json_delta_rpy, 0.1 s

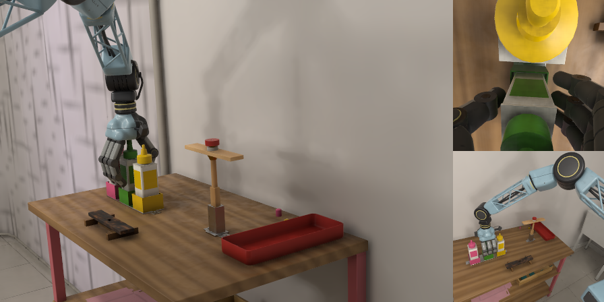R 689 510 83, 1 -1 -100, -99 -14 -1, 63, tips 0 -44 176, 30 42 178, 0 42 178, -30 42 178. Camera 165 -1229 516, 42 88 -21, 90 -44 -5

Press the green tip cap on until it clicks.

{"arm": {"position": {"x": 0.1, "y": -0.6, "z": -3.1}, "grip": 0.42}}
